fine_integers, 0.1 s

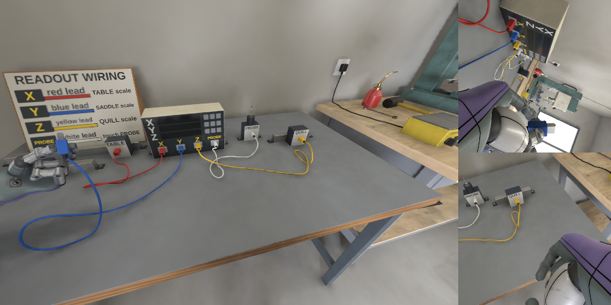R 439 -281 253, -25 56 -79, 88 -21 -43, 15, tips 17 26 107, 17 68 108, 6 44 75, -10 40 66. L 386 387 213, 7 -72 69, -74 43 52, 0, tips 20 -53 120, 22 -77 127, 6 -40 64, -10 -38 59. Base. Camera 204 16 383, 80 15 -58, 19 -98 0
43885,-28062,25316,-20391,-14308,-1573,1545,1725,2563,10669,1727,6828,10798,585,4387,7460,-997,4019,6591,38634,38714,21319,7871,-2787,8145,0,2032,-5348,11954,2169,-7659,12738,564,-4040,6425,-989,-3794,5880,0,0,0

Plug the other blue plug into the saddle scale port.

43884,-28069,25301,-20389,-14304,-1573,1544,1712,2492,10668,1691,6882,10775,580,4408,7492,-997,4019,6601,39497,38422,22012,7373,-1945,7536,0,2392,-7018,10959,2123,-5882,12499,562,-4032,6423,-991,-3796,5871,2,-17,0
